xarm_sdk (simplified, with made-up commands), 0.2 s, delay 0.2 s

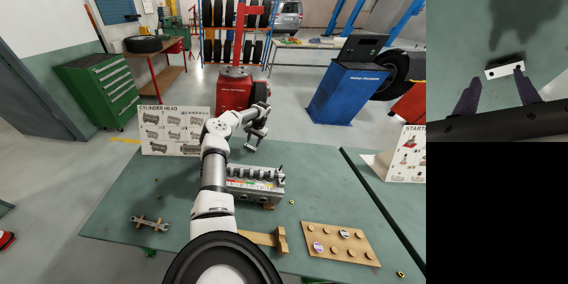R 894 -140 883, 0 1 -100, 58 81 0, 52. Base. Camera 251 12 1477, 71 10 -69, 14 -99 0
arm.set_servo_cartesian([894.3, -140.1, 883.3, 179.8, -0.4, 144.2])
arm.set_gripper_position(401)
base.move(0.0, 0.0, 0.0)

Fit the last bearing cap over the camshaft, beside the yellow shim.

arm.set_servo_cartesian([909.7, -135.6, 863.9, 179.2, -0.2, 147.5])
arm.set_gripper_position(790)
base.move(-0.1, 0.0, 0.0)
